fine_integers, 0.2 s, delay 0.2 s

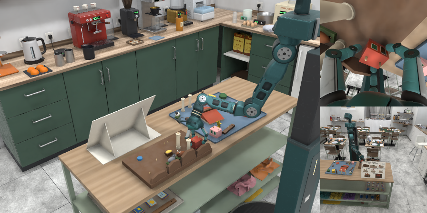R 379 267 64, -10 1 -100, -1 -100 -1, 67, tips 0 -41 152, 36 21 152, -36 21 152. Base. Camera -636 1324 1111, 68 -54 -49, -64 -77 -4
37922,26658,6386,-31316,105,1515,6693,0,-4138,15181,3644,2104,15227,-3624,2092,15206,0,0,0

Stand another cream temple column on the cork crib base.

38564,26621,11550,-31302,379,1495,6769,0,-4238,15181,3664,2127,15226,-3626,2120,15207,1,0,0
